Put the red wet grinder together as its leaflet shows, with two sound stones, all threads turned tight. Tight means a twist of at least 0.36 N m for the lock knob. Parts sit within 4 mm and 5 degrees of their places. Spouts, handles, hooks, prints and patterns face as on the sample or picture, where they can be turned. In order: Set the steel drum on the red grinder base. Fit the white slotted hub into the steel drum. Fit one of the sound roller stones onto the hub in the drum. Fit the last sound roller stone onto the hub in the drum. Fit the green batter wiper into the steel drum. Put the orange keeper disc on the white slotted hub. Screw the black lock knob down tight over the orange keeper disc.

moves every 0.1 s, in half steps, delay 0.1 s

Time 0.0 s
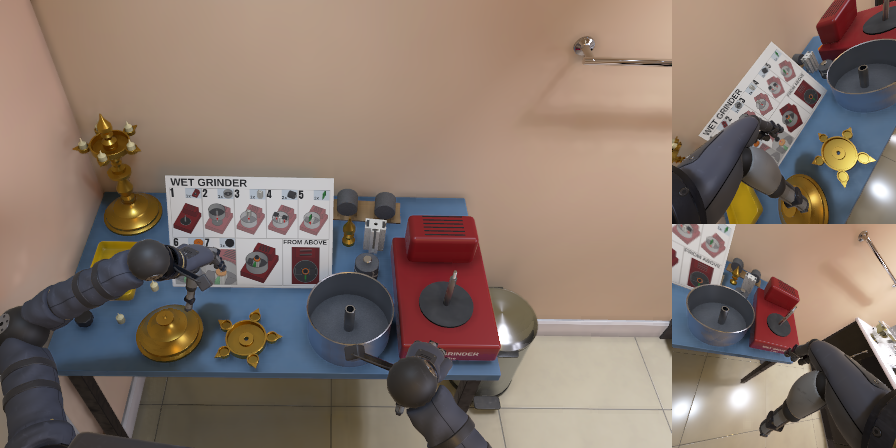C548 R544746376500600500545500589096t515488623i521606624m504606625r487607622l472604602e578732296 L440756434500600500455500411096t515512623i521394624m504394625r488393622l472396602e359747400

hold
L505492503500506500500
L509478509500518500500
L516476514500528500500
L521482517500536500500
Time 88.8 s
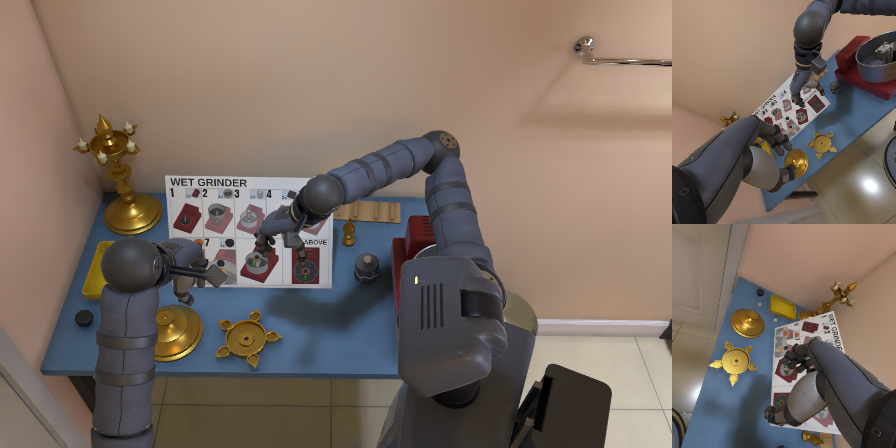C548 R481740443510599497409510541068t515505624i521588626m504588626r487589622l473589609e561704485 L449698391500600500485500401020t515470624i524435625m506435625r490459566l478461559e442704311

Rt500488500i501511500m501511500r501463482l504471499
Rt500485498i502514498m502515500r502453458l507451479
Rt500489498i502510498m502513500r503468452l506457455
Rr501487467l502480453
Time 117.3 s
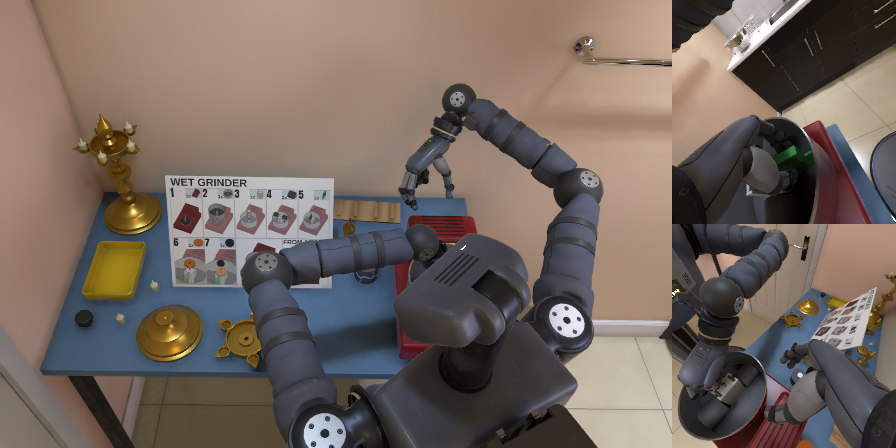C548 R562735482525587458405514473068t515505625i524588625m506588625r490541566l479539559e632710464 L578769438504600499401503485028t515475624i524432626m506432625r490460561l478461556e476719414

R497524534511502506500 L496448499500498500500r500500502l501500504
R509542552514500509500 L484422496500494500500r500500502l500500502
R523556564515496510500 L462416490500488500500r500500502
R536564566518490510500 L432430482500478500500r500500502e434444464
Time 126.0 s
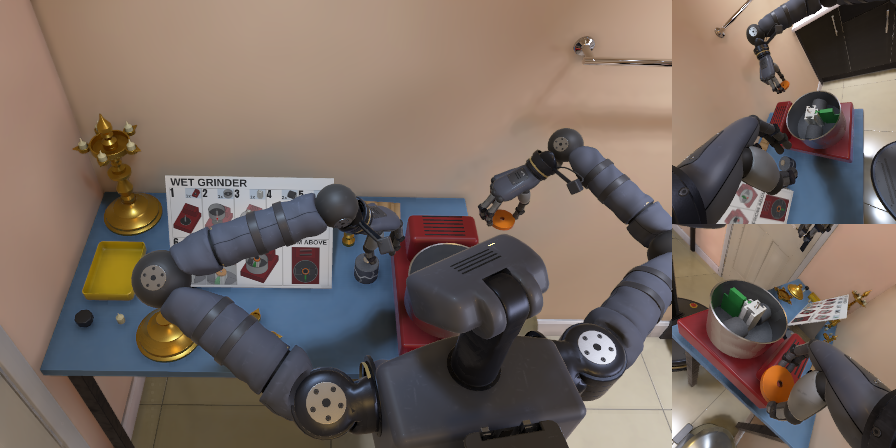C548 R605754483500600500402500481053t515511625i524579625m506579625r490542556l478541551e674719429 L531725433503600500424502435028t515475624i524432626m506432625r490460566l478461559e436696394

R433492422500508500500
R430492419499508502500
R430492419499510502500e508486490
R430492419500510500500
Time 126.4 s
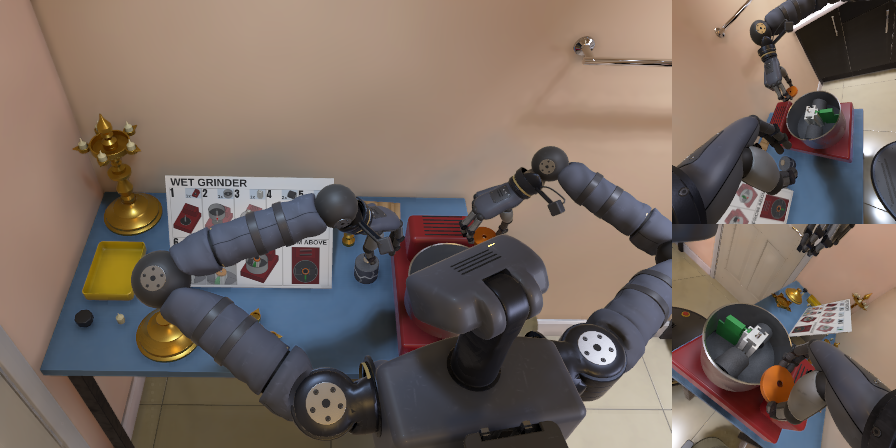C548 R591752466500600501401500487053t515511625i524579625m506579625r490542556l478541551e676717427 L531725433503600500424502435028t515475624i524432626m506432625r490460566l478461559e436696394

R430492419500510500500
R435496423499508502500
R454508447499506502500
R475518470
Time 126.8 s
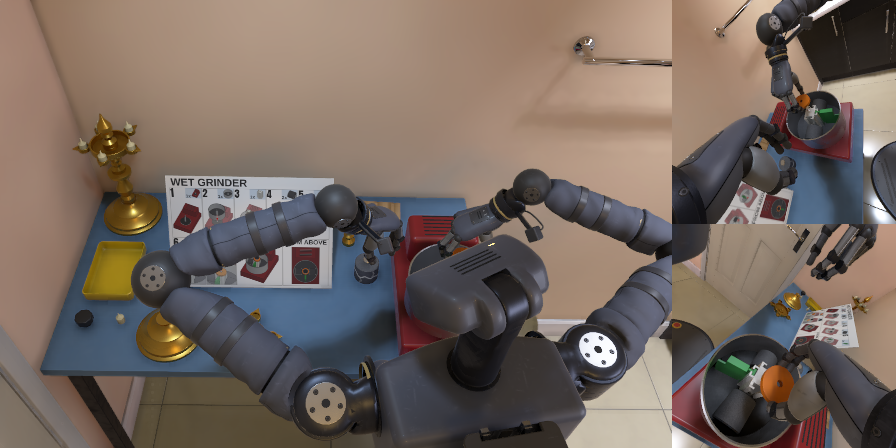C548 R578752452500600501400500493053t515511625i524579625m507579625r490542556l478541551e675715428 L530725433503600500424502435028t515475624i524432626m506432625r490460566l478461559e436696395

R491514488
hold
R500500500
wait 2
R499508502497502501500
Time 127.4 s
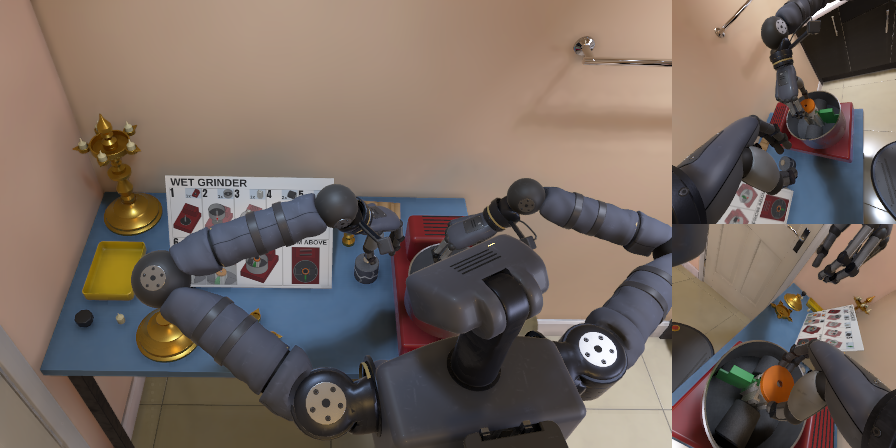C548 R576754450500600501400500493053t515511625i524579625m507579625r490542556l478541551e674716429 L531725433503600500424502435028t515475624i524432626m506432625r490460566l478461559e436696394

R498516504
R499520502
R499520502
R500520500
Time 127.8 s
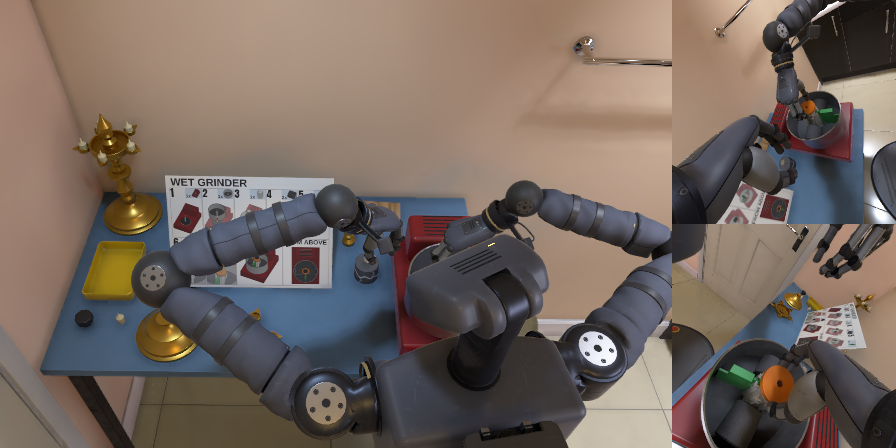C548 R576757450500600499400500494053t515511625i524579625m507579625r490542556l478541551e674718429 L531725433503600500424502435028t515475624i524432626m506432625r490460566l478461559e436696394

R498520499
R501518498
R500514500
R500508500
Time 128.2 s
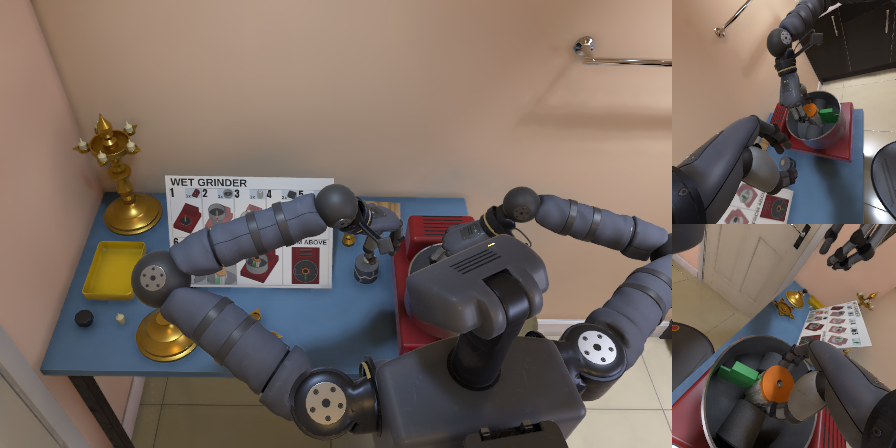C548 R576761450500600499400500494053t515511625i524579625m507579625r490542556l478541551e674719429 L531725433503600500424502435028t515475624i524432626m506432625r490460566l478461559e436696394

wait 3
Rt501509499i500495499m500496499
R500500500t499500500i500500501m500499500
Rt500499500i500502500m500502500
Rt500498500i500503500m500503500
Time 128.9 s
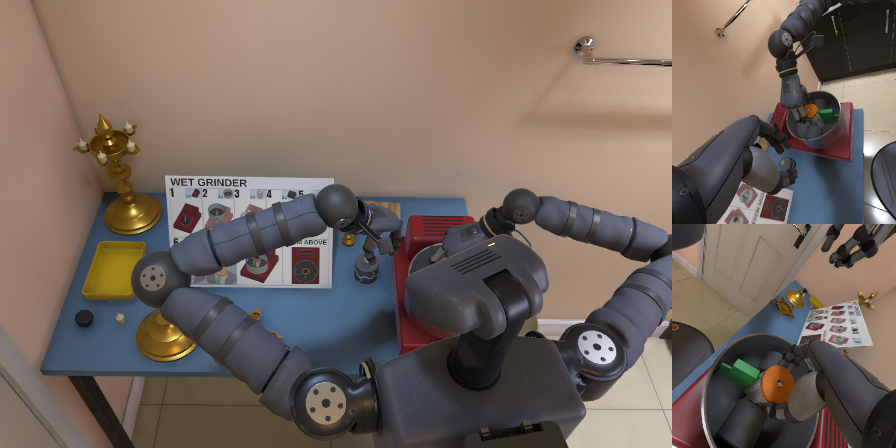C548 R576762450500600499400500494056t515509624i524581626m507580625r490542556l478541551e674719429 L531725433503600500424502435028t515475624i524432626m506432625r490460566l478461559e436696394

Rt500497500i500504500m500504500
Rt500495500i500506500m500507500r500499502l500499501
Rt500497500r500499504l500499504
R500496500t500499500l500499503 L497500501t500504500i500496499m500495500
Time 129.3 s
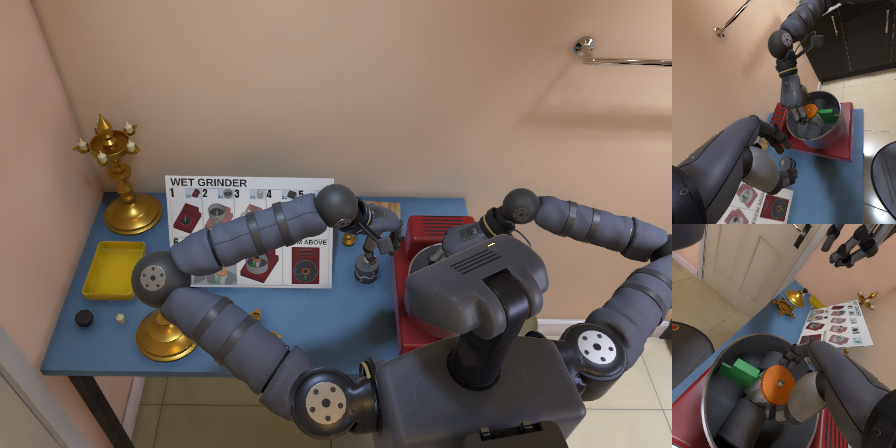C548 R576762450500600499400500494066t515505624i524586626m507587625r490541558l478541553e674719429 L531725433503600500424502435028t515475624i524432626m506432625r490460566l478461559e436696394

R500482500m500501500r500499506l501499506 L481496501500494500500t500513500i500487499m500487500
R502464501 L458494502500486500500i500487500m500487500
R505446512500504500500r500499505e498472499 L426494503500476500500
R512436527498508499500r500500502l500500502 L402496504500468500500
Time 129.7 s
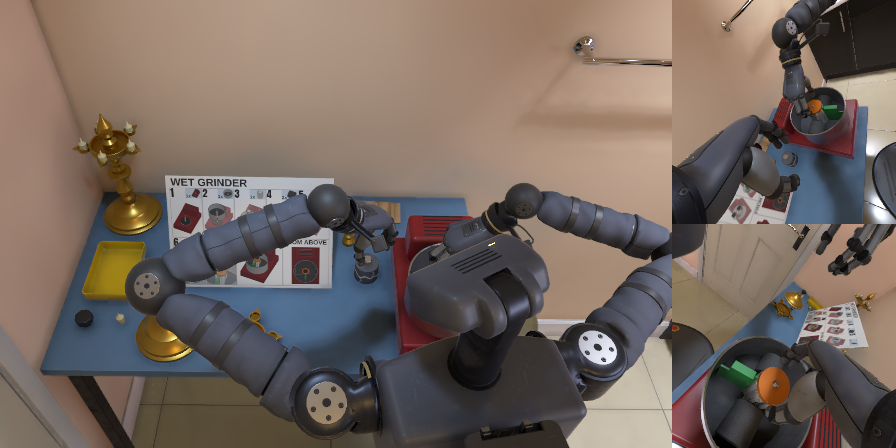C548 R577755452499600499400499495066t515506624i524587626m507588625r490540564l479539558e674716429 L522724434503600500431502428053t515487624i524419625m506419625r490460566l478461559e432698388

R525460555498516499500r500500502 L390502506500464500500
R537492582500524500500 L387508507499462502500
R546510596500528500500 L389516508499462502500
R546512596500528500500 L390522509499464502500
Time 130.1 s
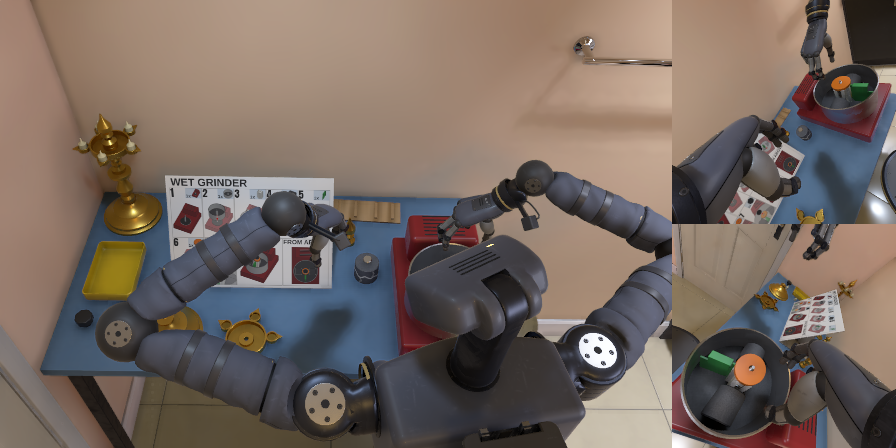C548 R584751467499600499401499511066t515506624i524587626m507588625r490540566l479539559e675716428 L498725435503600501453502412055t515488624i524418625m506418625r490460566l478461559e424706370

R545512593501528498500 L390526509499464502500
R543512592503528499500 L390530506499464502500
R542512591503526499500e494500506 L391532507501464503500
R540510586501524498500e490494510 L393534508501464503500
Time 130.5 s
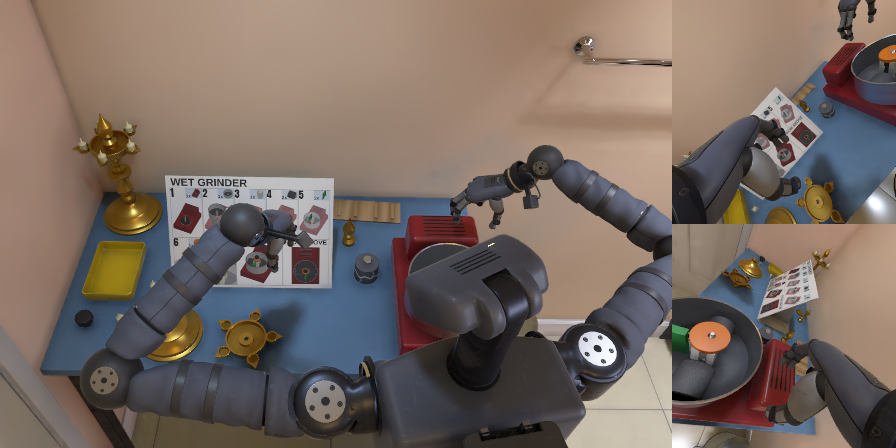C548 R593753486499600499405500531066t515506624i524587626m507588625r490540566l479539559e674717429 L475732437502600501478502403055t515488624i524418625m506418625r490460566l478461559e421714355

R532506567501520498500 L394536506499464502500
R522506544500514500500 L394540506499464502500
R511504522 L394540506499466502500
L396540507500466500500
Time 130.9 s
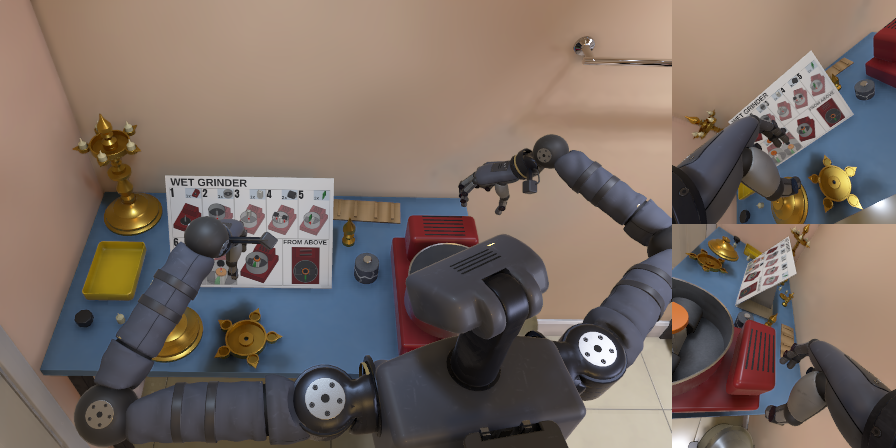C548 R598755497499600499408500540066t515506624i524587626m507588625r490540566l479539559e672717431 L452740438501600501504501400055t515488624i524418625m506418625r490460566l478461559e421719344

L396540507502464501500
L394540506501464503500
L394540506499466502500
L396540507499466502500
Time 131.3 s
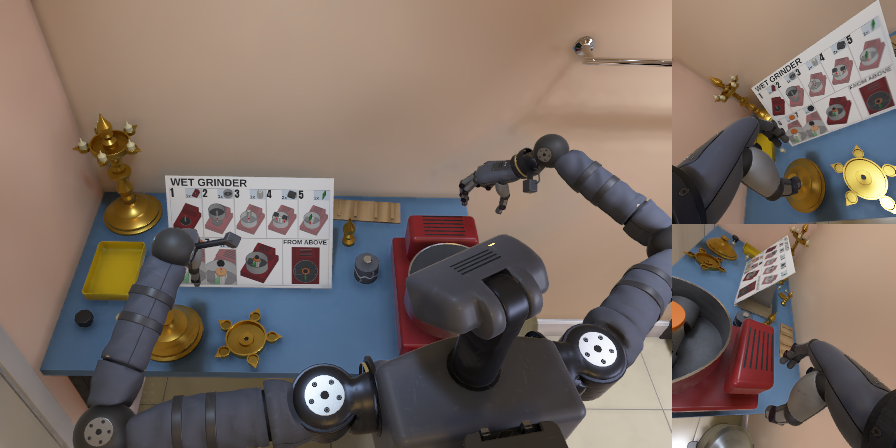C548 R598755497500600499408500540066t515506624i524587626m507588625r490540566l479539559e672717431 L430749439501600501529500404055t515488624i524418625m506418625r490460566l478461559e421721339

L396542507499464502500
L396544507500464500500
L398544508502466501500
L398546508501466503500
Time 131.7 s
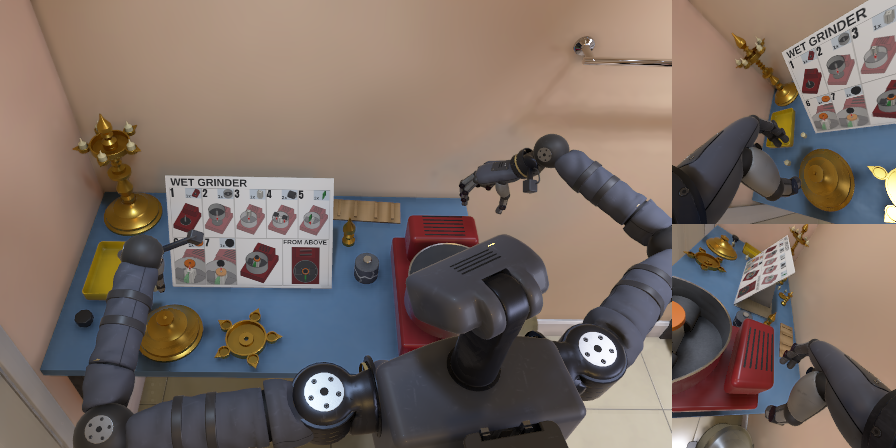C548 R598755497500600499408500540066t515506624i524587626m507588625r490540566l479539559e672717431 L407758441501600501553500415055t515488624i524418625m506418625r490460566l478461559e421721340

L400548507499466502500
L402552508500466500500
L402556508500468500500
L405560507499468502500
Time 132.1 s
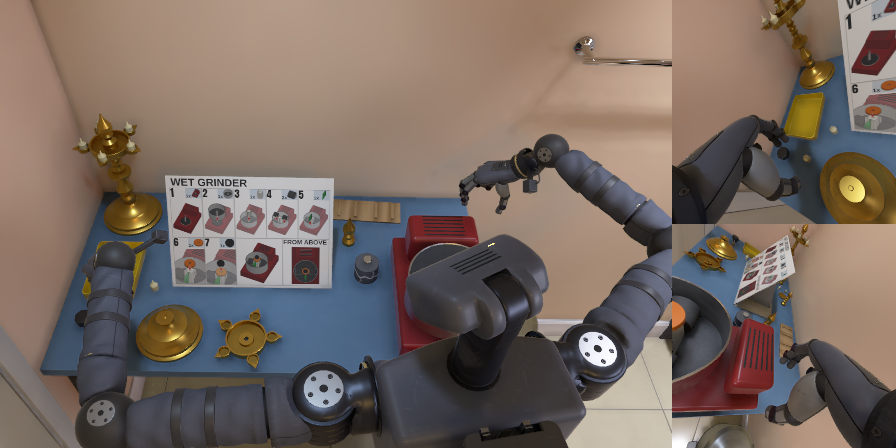C548 R598755497500600499408500540066t515506624i524587626m507588625r490540566l479539559e672717431 L386769442501600500572499430055t515488624i524418625m506418625r490460566l478461559e421721346

L409564507501470503500
L414570508502470501500
L418574508500472500500
L427574508499476502500
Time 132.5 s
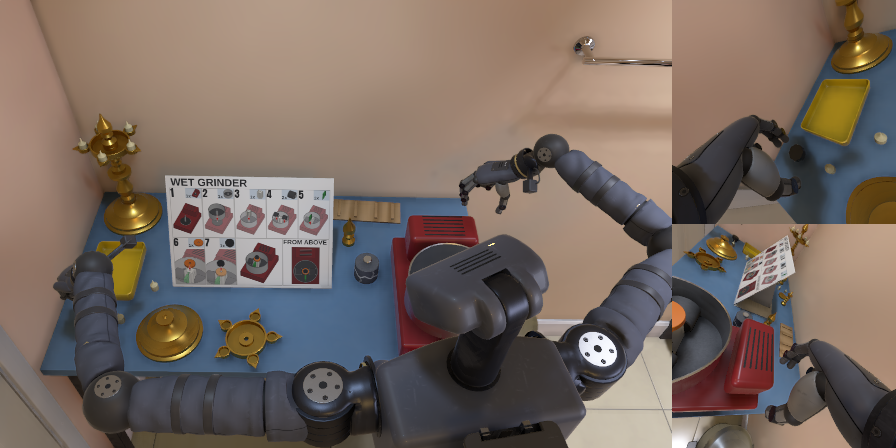C548 R598754497500600499408500540066t515506624i524587626m507588625r490540566l479539559e672717431 L367784443501600500585499448055t515488624i524418625m506418625r490460566l478461559e420724357

L451564507501482503500e503502557
L475548504502490501500e503492540
L489522503e503496520
hold
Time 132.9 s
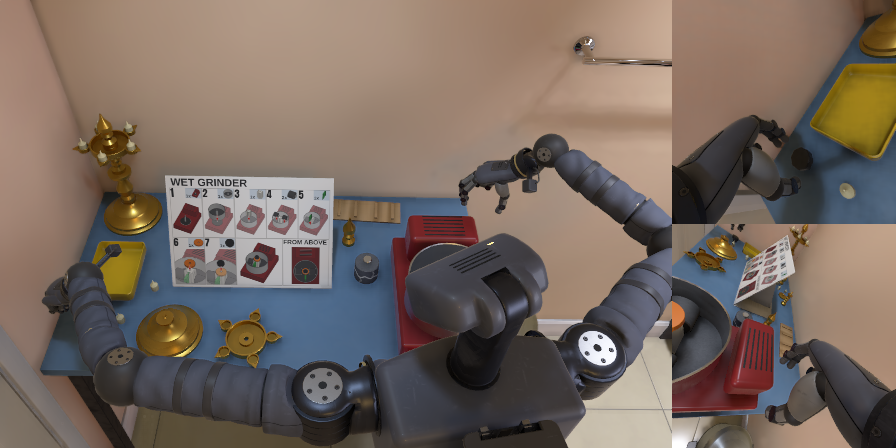C548 R598755497500600499408500540066t515506624i524587626m507588625r490540566l479539559e672717431 L359794444500600500589500455055t515488624i524418625m506418625r490460566l478461559e421724366

hold
hold
hold
L500510509
L496522516
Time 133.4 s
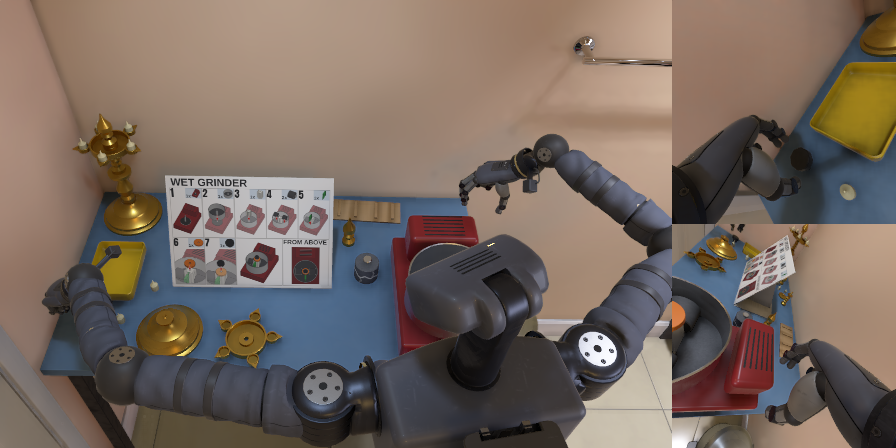C548 R598754497500600499408500540066t515506624i524587626m507588625r490540566l479539559e672717431 L359796445500600500589500455055t515488624i524418625m506418625r490460566l478461559e422725367

R500500500 L497536514
L500546504
L500542500
L501528498
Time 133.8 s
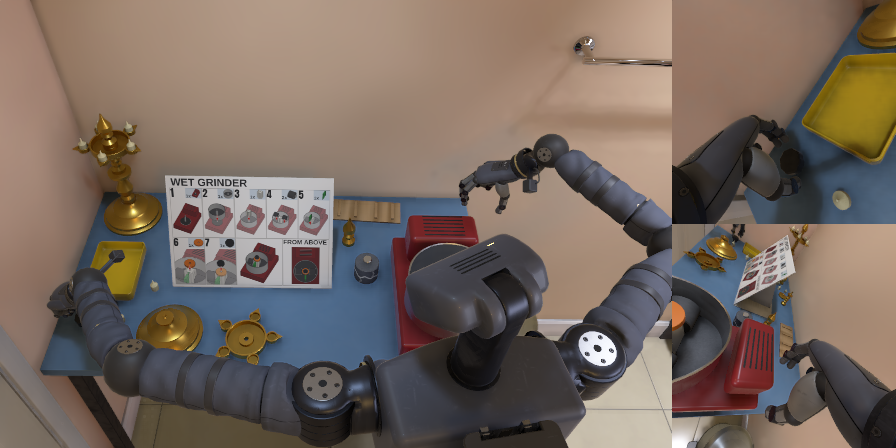C548 R598755497500600499408500540066t515506624i524587626m507588625r490540566l479539559e672717431 L359803446500600500589500455055t515488624i524418625m506418625r490460566l478461559e423728372

L500512500
hold
L500500500
hold
hold
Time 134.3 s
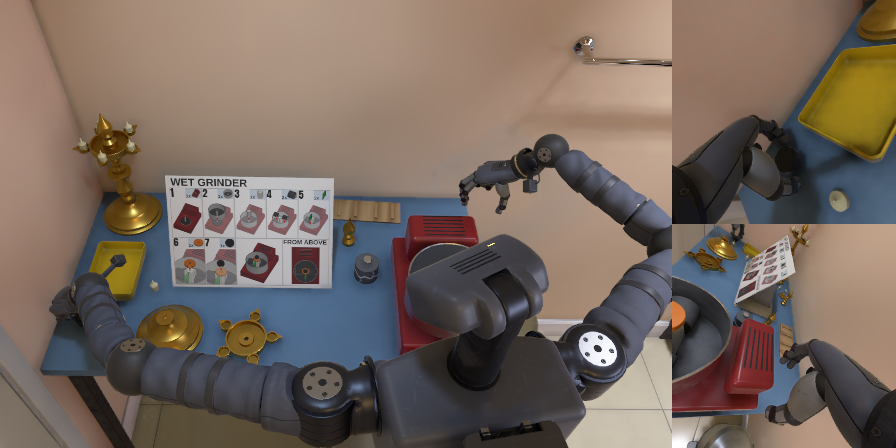C548 R598754497500600499408500540066t515506624i524587626m507588625r490540566l479539559e672717431 L359805446500600500589500455055t515488624i524418625m506418625r490460566l478461559e423729372

hold
L500500500t500490500i500508500m500508500
Lt500487500i500512500m500512500
L500502500t500488500i500512500m500512500
Lt500490500i500513500m500512500
Lt500496499i500502499m500502499
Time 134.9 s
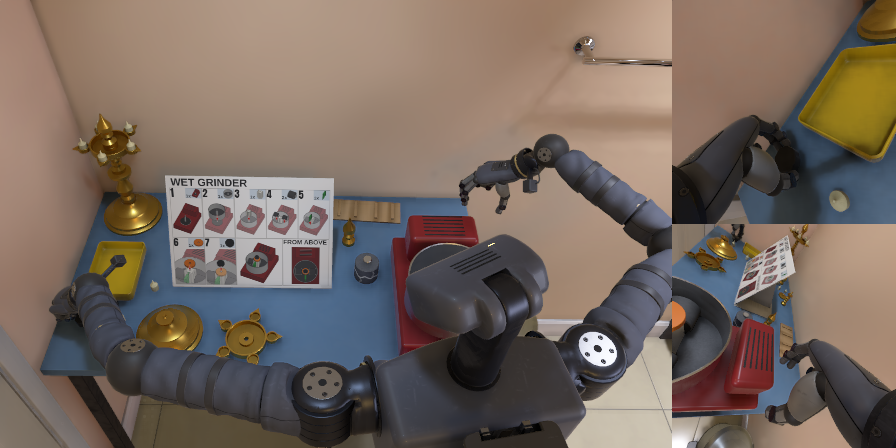C548 R598754497500600499408500540066t515506624i524587626m507588625r490540566l479539559e672717431 L359805446500600500589500455035t515479625i524429626m506428626r490460566l478461559e423729372

Lt502481495i499507498m500507497r500500498l501499498
Lt503467489i498511496m499512495r500500497
Li498514496m499514495l501500497
Lt502477493i499511497m500511496r500500497l500500497
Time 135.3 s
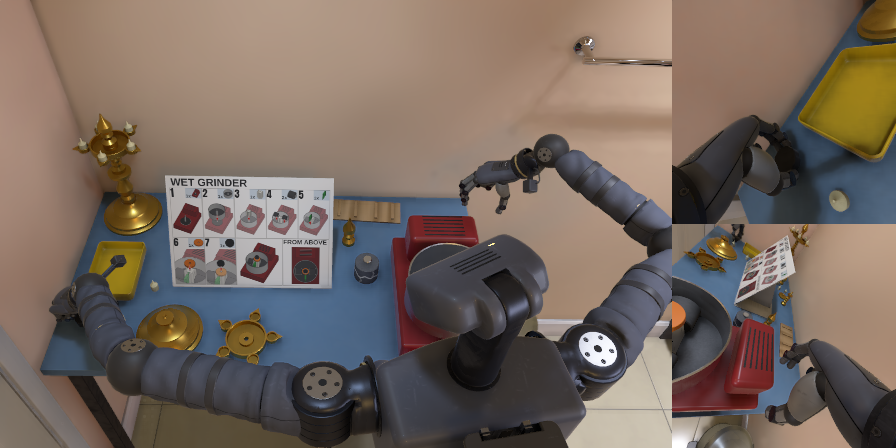C548 R598755497500600499408500540066t515506624i524587626m507588625r490540566l479539559e672717431 L359805446500600500589500455032t515477624i524430625m506428625r490460564l479460558e423729372

L500496500t502478494m500511496r500500497
L500480500r500500497l500500498
L505462498r500500497l501499498
L534448496500502500500
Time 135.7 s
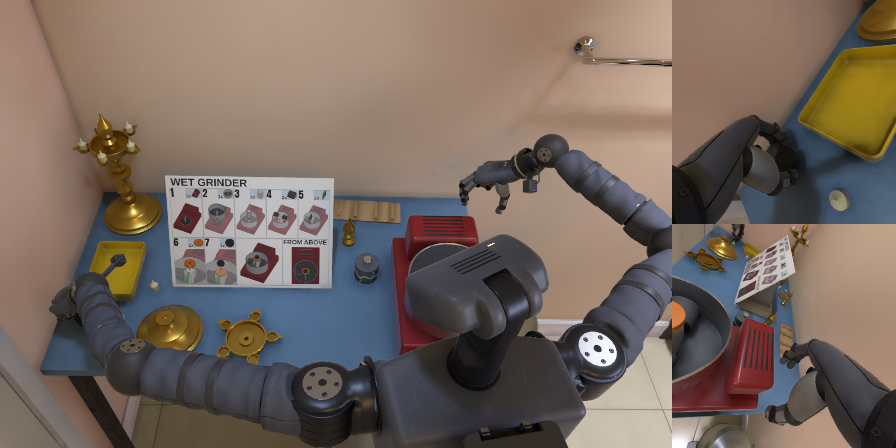C548 R598755497500600499408500540066t515506624i524587626m507588625r490540566l479539559e672717431 L359803446500600500589500455033t515477624i524430625m506428625r490460560l479460555e422727370

L567442493500504500500i498510497r500499497l500499498
L591450493500506500500t502476493i498511497m500512496l500500498
L601460494500508500500t502472491i498513497m500513496l500500498
L607468497500510500500t502469489i498515496m500515495r499499499l500499499
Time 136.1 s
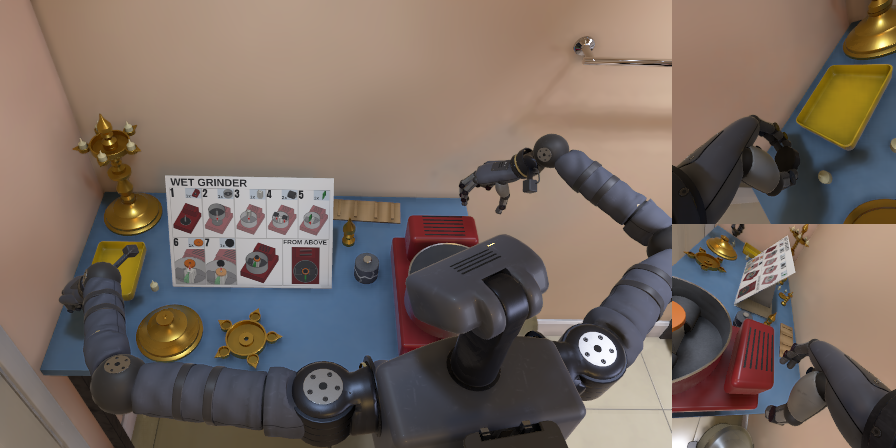C548 R598754497500600499408500540066t515506624i524587626m507588625r490540566l479539559e672717431 L374792445500600500588500452033t515477624i524430625m506428625r490459557l479459552e420723357

L609470500501510498500t503468488m499516494
L609470505499510497500i498516495r499499499l500499499
L607468508498512499500r500498499
L607468513498512499500
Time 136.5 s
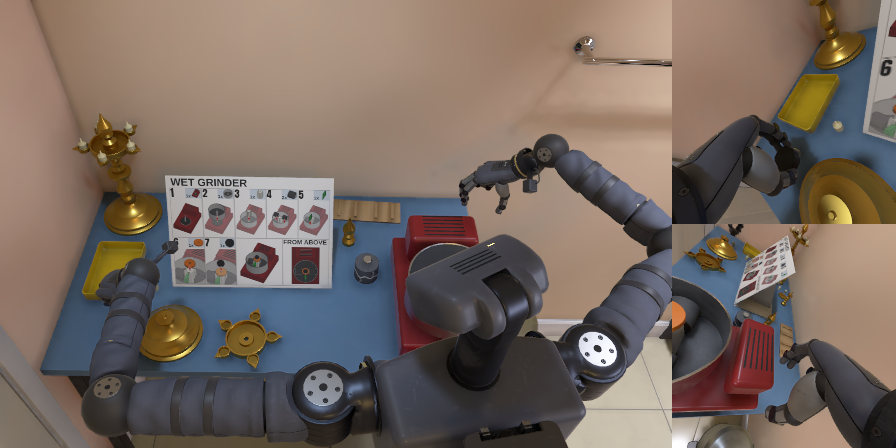C548 R598754497500600499408500540066t515506624i524587626m507588625r490540566l479539559e672717431 L399785446499600500583501445032t515476624i524430625m505428625r490458556l478458551e420722351

L607466517499514497500
Re498500499 L606466519499514497500e500490521
L604466518500514500500e502490526
L605466521500514500500e502490533
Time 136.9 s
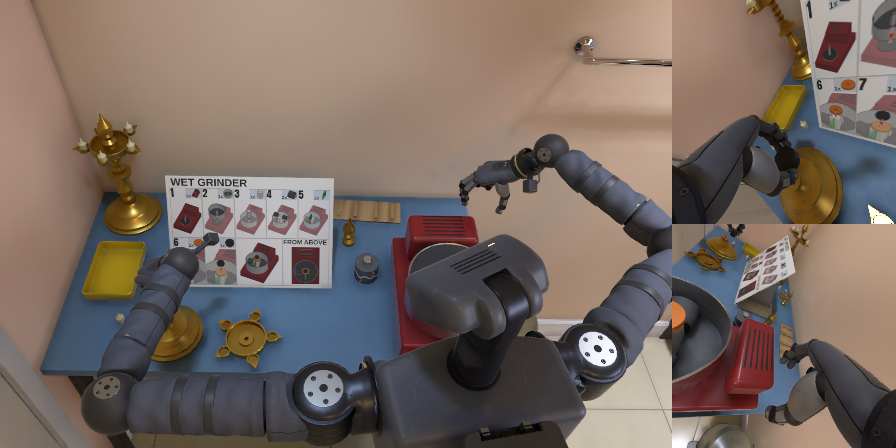C548 R598754497500600499408500540066t515506624i524587626m507588625r490540566l479539559e672717431 L418778449500600500578500438032t515476624i524430625m505428625r490457556l478458551e420721355

L605468521498514499500t502472491i498514496m500515495e502490542
L605466521498514499500t502470490i498515496e504486548
L604468518498516499500t502469489i498516496m500516494
L604468518500516500500
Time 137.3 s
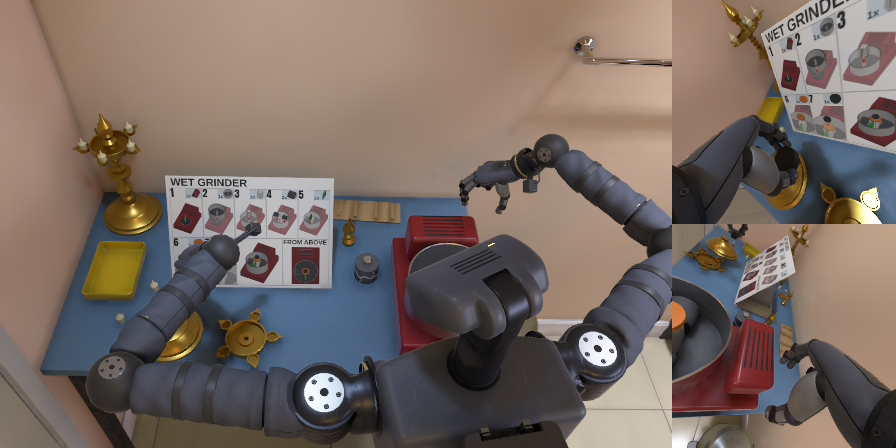C548 R598755497500600499408500540066t515506624i524587626m507588625r490540566l479539559e672717431 L441771453499600500572500430032t515476624i524430625m505428625r490457556l478458551e421718365

L605470516501516498500t502472490i498514496m500515495
L606472515501516498500t501479494i498511497m501511496
L607472513498516499500e521480571
L608474511498518499500e528476574
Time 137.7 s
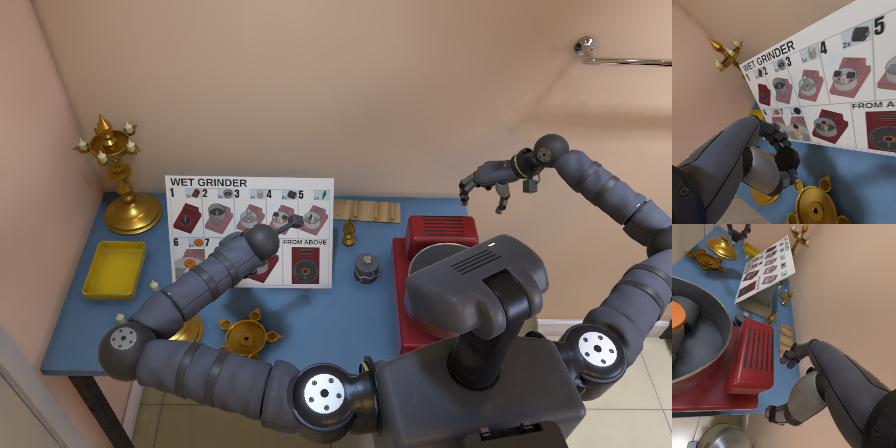C548 R598754497500600499408500540066t515506624i524587626m507588625r490540566l479539559e672717431 L463765456500600500563500422033t515477624i524430625m506428625r490457556l478458551e425715379

L609476509500518500500e532476575
L609480505500518500500i499510497e538478576
L608480502500518500500e540476572
L610482499501518498500
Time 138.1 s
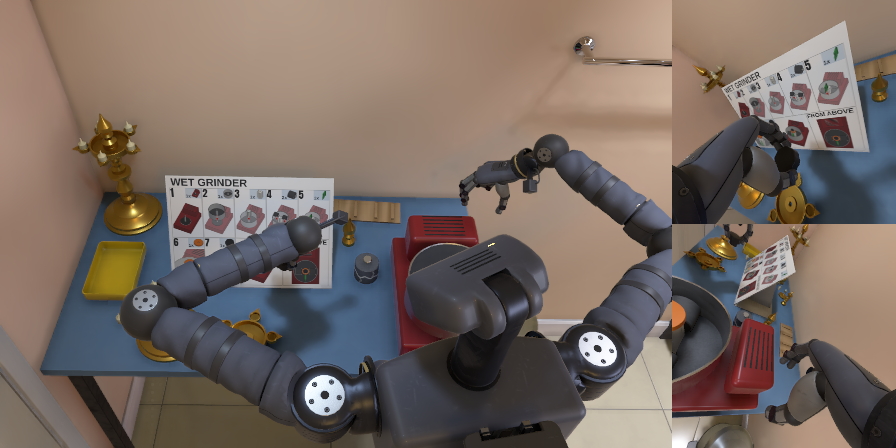C548 R598755497500600499408500540066t515506624i524587626m507588625r490540566l479539559e672717431 L486760458499600500552500415033t515477624i524430625m507428625r490457556l478458551e432710395

L611482497501518498500
L609484496498518499500t502478494
L608486495498518499500t503474492i498512497m499513496e566476568
L609486493500518500500t503471490i498514496m499514495
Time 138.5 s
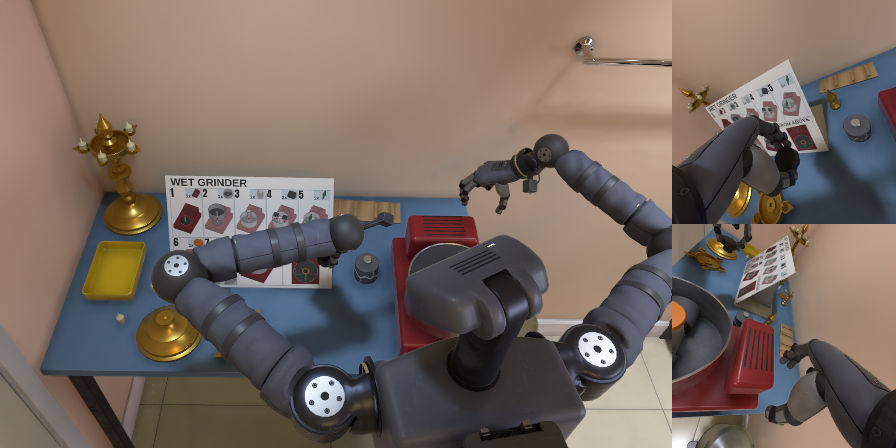C548 R598754497500600499408500540066t515506624i524587626m507588625r490540566l479539559e672717431 L513756457500600500539500408033t515477624i524430625m507428625r490457556l478458551e445706410

L610486490500518500500t502478494i498510498m499511497
L610486490501518498500
L609486489501518498500
L609486489500518500500e589482546
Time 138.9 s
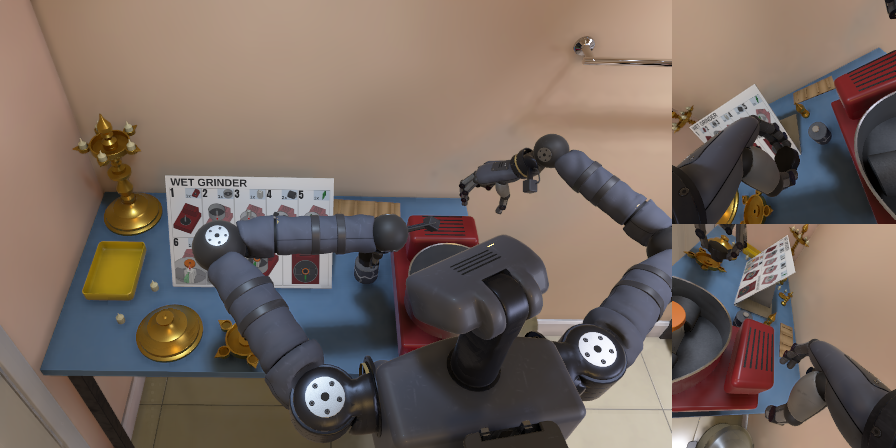C548 R598755497500600499408500540066t515506624i524587626m507588625r490540566l479539559e672717431 L533754455500600500528500404033t515477624i524430625m506428625r490457556l478458551e462703423

L609484489500518500500e590482540
L610482487500516500500e594480533
L608484486501516498500
L606484485501516498500
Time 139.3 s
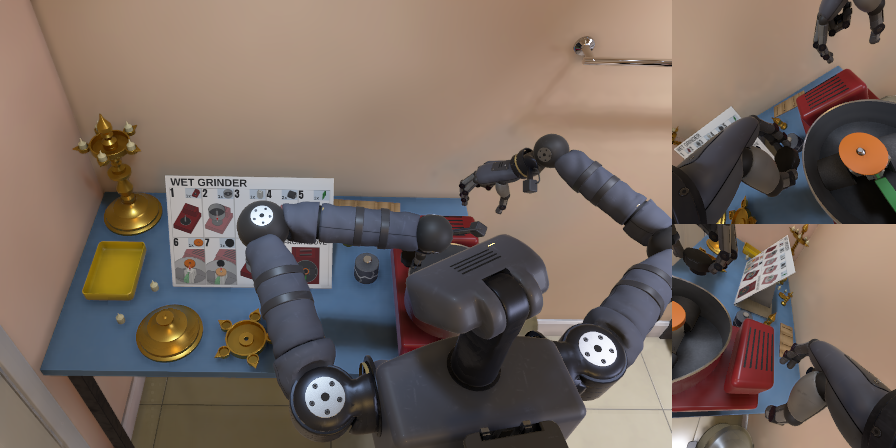C548 R598755497500600499408500540066t515506624i524587626m507588625r490540566l479539559e672717431 L557750453499600500516500401033t515477624i523430625m506428625r490457556l478458551e482699430

L601486487500514500500
L576498489500510500500e569492508
L547508494501506498500e538488500
L518508496m500512496e517490498
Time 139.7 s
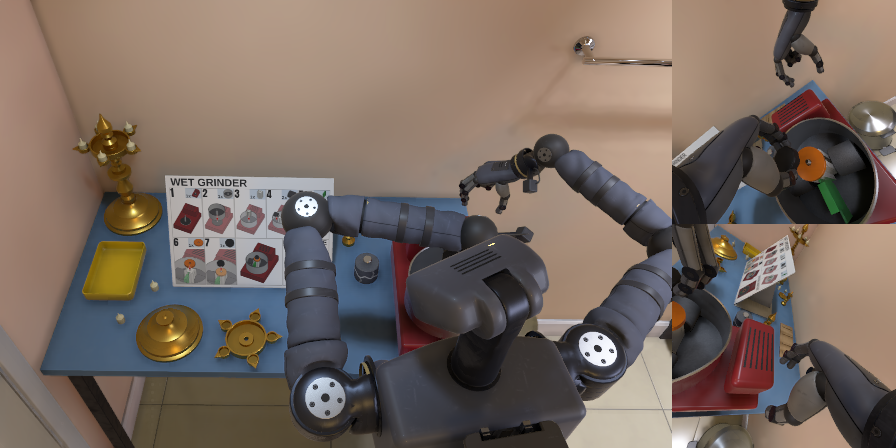C548 R598755497499600499408500540066t515506624i524587626m507588625r490540566l479539559e672717431 L576749450499600500507500400033t515477624i523430625m506428625r490457556l478458551e497697432

Le503494499
L497500501
hold
hold
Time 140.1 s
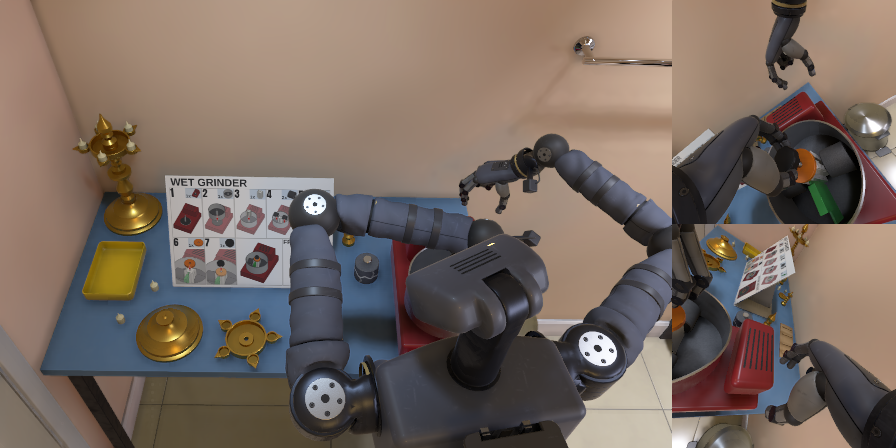C548 R598754497500600499408500540066t515506624i524587626m507588625r490540566l479539559e672717431 L577750450500600501506501400033t515477624i523430625m506428625r490457556l478458551e498696432

hold
hold
hold
hold
L500510500
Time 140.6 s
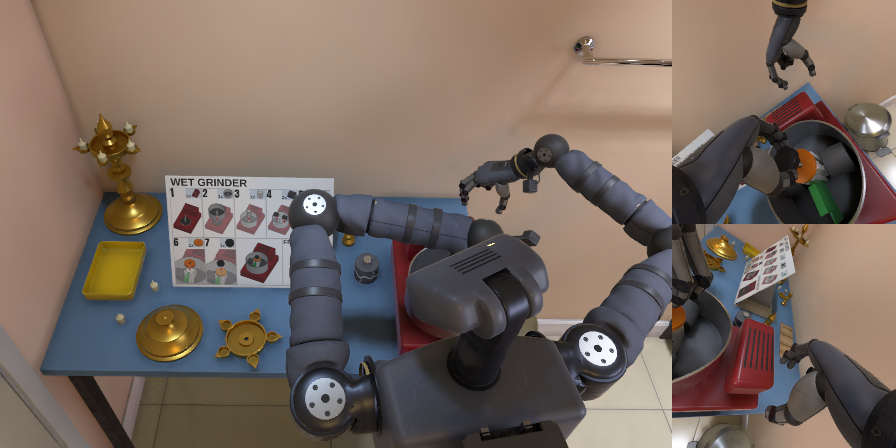C548 R598755497500600499408500540066t515506624i524587626m507588625r490540566l479539559e672717431 L577750450500600501506501400033t515477624i523430625m506428625r490457556l478458551e498696432

L501520498
L501524498
L500518500
L500510500
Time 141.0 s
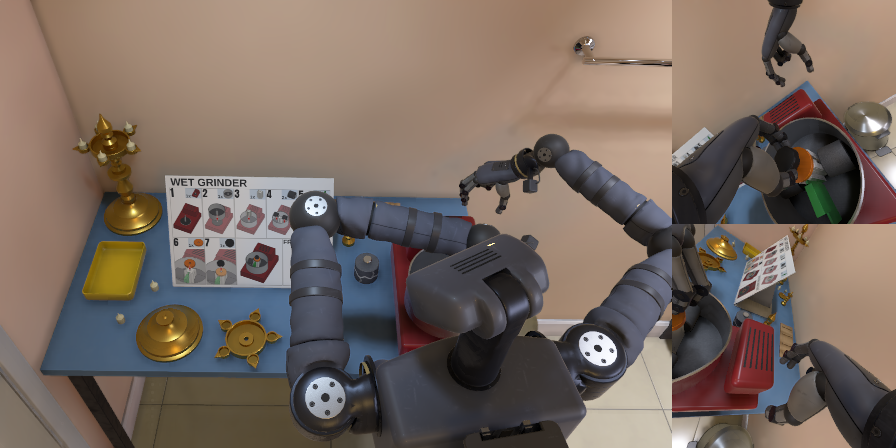C548 R598755497500600499408500540066t515506624i524587626m507588625r490540566l479539559e672717431 L577754450500600500506500400033t515477624i523430625m506428625r490457556l478458551e498699433

hold
Lt502476493i499511497m500512496
Lt502478494m500511496
L500502500500506500500
L500502500500530500500
